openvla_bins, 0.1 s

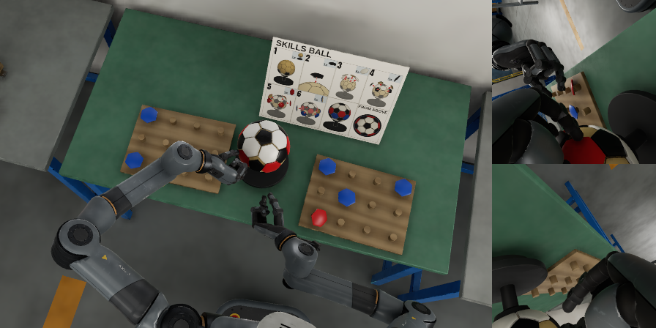R 60 104 1443, -11 -94 32, -75 29 59, 4, tips 17 32 123, 25 61 125, 6 44 75, -13 40 66. L -16 -9 1441, 58 -43 69, -57 -82 -3, 20, tips 16 -21 124, 26 -71 125, 6 -45 63, -14 -43 56. Base. Camera 2334, 0 -33 -95

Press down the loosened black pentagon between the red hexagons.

124 124 127 140 132 125 10 128 128 128 128 128 128 128 128 128 128 128 128 128 128 128 128 128 128 15 128 130 128 128 126 128 128 128 128 128 128 128 128 128 128
